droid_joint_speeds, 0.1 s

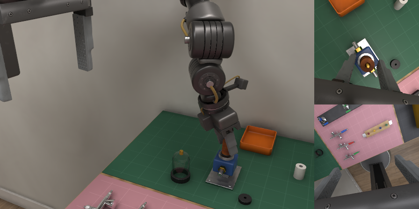R joints 148 -10 -131 96 -28 52 -156, 456 31 404, 0 0 -100, 0 -100 0, 110. L joints 99 51 -126 103 -67 -20 18, 514 465 97, 19 29 -94, 83 -56 0, 44. Torso joints 796. Camera 797 -192 553, -54 71 -45, 79 61 0

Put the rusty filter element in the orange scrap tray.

[0.00, 0.01, 0.00, 0.01, 0.00, -0.01, 0.00, 0.00, 0.00, -0.01, 0.00, 0.01, -0.01, -0.01, 0.01, 0.82, 0.000]
